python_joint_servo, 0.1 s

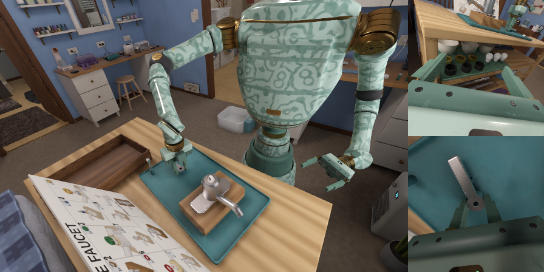R joints 81 43 -104 86 101 -76 7, 495 -268 25, 1 0 -100, -87 49 -1, 31. L joints -32 18 1 92 -58 59 -148, 270 210 -26, 74 -67 -7, -67 -74 6, 110. Torso joints 352. Base. Camera 867 89 567, -67 -42 -61, -47 88 -8
right.servo_j([1.411, 0.759, -1.814, 1.504, 1.758, -1.331, 0.131])
right.gripper.move(0.031)
left.servo_j([-0.556, 0.317, 0.014, 1.604, -1.014, 1.027, -2.575])
left.gripper.move(0.110)
torso.move(0.352)
base.move(0.000, 0.000, 0.000)

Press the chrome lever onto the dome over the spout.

right.servo_j([1.412, 0.760, -1.814, 1.506, 1.758, -1.332, 0.132])
right.gripper.move(0.023)
